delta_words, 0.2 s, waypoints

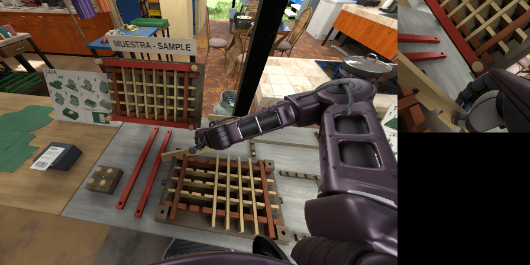R 5 469 322, -6 100 -1, -32 -1 95, 6, tips 13 30 104, 20 49 105, 5 48 106, -8 35 48, -18 35 43. Base. Camera 608, 0 76 65, 100 0 0

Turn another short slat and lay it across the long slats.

R left 4 up 1 near 14 tipnear 1 ccw 9 close 6t501511496i500496499m500494497r500500500l500500500 B500500500
